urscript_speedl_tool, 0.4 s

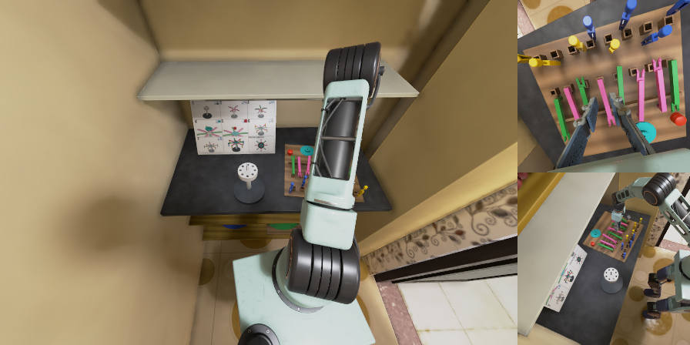R 347 670 561, 1 100 0, -100 1 9, 28. Camera 753, 0 80 60, 100 0 0

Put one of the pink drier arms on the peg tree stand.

speedl(in_tool([-0.007, 0.003, 0.030, -0.02, 0.00, 0.02]), a=5)
rq_move(204)
